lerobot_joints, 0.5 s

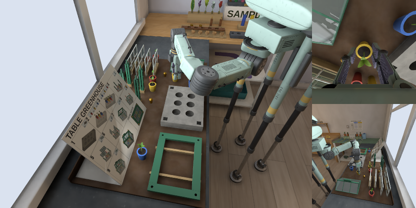R joints -24 98 80 125 -102 -94 -103, 523 -244 58, 1 0 -100, -2 100 0, 41. Torso joints 618. Base. Camera 939 649 750, -22 -69 -69, -94 33 -2
{"j1.pos": -24.2, "j2.pos": 98.1, "j3.pos": 79.6, "j4.pos": 125.3, "j5.pos": -102.3, "j6.pos": -93.7, "j7.pos": -103.2, "grip.pos": 34, "t1.pos": 617.9, "forward.pos": 0.0, "left.pos": 0.0, "turn_left.pos": 0.0}

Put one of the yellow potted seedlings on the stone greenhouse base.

{"j1.pos": -24.3, "j2.pos": 100.2, "j3.pos": 76.6, "j4.pos": 124.1, "j5.pos": -105.6, "j6.pos": -95.1, "j7.pos": -102.6, "grip.pos": 27, "t1.pos": 618.0, "forward.pos": 0.1, "left.pos": 0.0, "turn_left.pos": 0.0}
